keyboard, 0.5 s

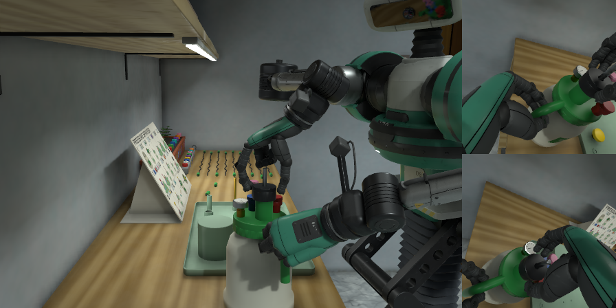R 64 216 764, 0 100 1, -91 0 41, 50, tips 14 14 124, 24 78 126, 6 78 125, -10 41 58, -22 41 53. L 93 295 691, -5 58 81, 97 -17 18, 11, tips 15 -34 124, 23 -60 125, 5 -59 124, -10 -42 56, -22 -41 51. Base. Camera 474, 0 20 98, 100 -1 0

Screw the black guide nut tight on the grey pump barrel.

R> r14 s2 q9 thumb 0 1 0 ring 0 0 5 little 0 -1 3 L> x11
